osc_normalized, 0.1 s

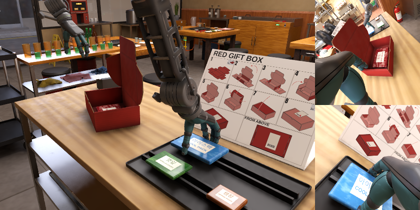R 227 -546 853, 0 0 -100, 98 18 0, 96, tips 15 -11 123, 21 101 126, 4 103 125, -13 103 122. L 69 107 1045, 1 2 -100, -42 91 1, 96, tips 15 13 123, 24 -104 125, 6 -107 125, -10 -40 66. Base. Camera -248 -1084 1262, 49 79 -37, 85 -53 -1

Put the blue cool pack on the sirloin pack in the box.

[0.000, 0.000, 0.000, 0.000, 0.000, 0.000, -1.00, 0.000, -0.031, -0.011, 0.000, 0.000, 0.000, 0.000, -0.011, -0.001, 0.000, -0.015, 0.001, 0.000, 0.000, 0.000, 0.000, 0.000, 0.000, -1.00, 0.000, 0.000, 0.000, 0.000, 0.000, 0.000, 0.000, 0.000, 0.000, 0.000, 0.000, 0.000, 0.000, 0.000, 0.000]
